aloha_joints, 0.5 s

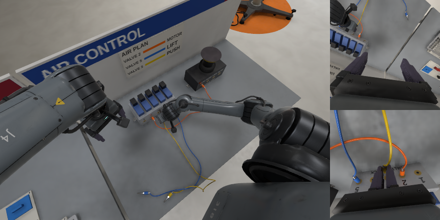R joints -1 42 -23 99 -41 -57 93, 423 -333 58, 33 -10 -94, 31 95 0, 12. L joints 127 -12 -127 88 -45 37 -167, 455 -86 396, 0 0 -100, 0 100 0, 94. Torso joints 604. Base. Camera 197 -50 897, 26 -35 -90, -80 -59 0
[2.211, -0.204, -2.215, 1.540, -0.793, 0.646, -2.917, 1.00, -0.025, 0.725, -0.402, 1.728, -0.724, -0.997, 1.614, 0.13, 0.604, 0.000, 0.000, 0.000]

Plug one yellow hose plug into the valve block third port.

[2.212, -0.203, -2.215, 1.540, -0.793, 0.647, -2.917, 1.00, -0.003, 0.732, -0.418, 1.716, -0.736, -0.989, 1.632, 0.00, 0.604, 0.000, 0.000, 0.000]
